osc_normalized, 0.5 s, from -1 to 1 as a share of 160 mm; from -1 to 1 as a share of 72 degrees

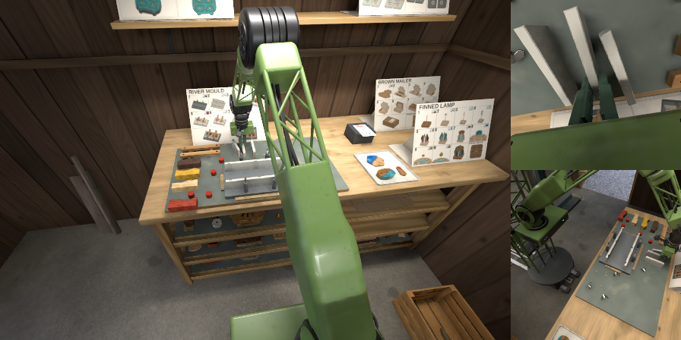R 928 107 880, 0 0 -100, 0 100 0, 12. Base. Camera 23 182 1534, 73 -11 -67, -15 -99 0

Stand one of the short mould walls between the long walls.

[-0.005, 0.001, 0.132, 0.000, 0.000, 0.000, 1.00, 0.000, 0.000, 0.000]
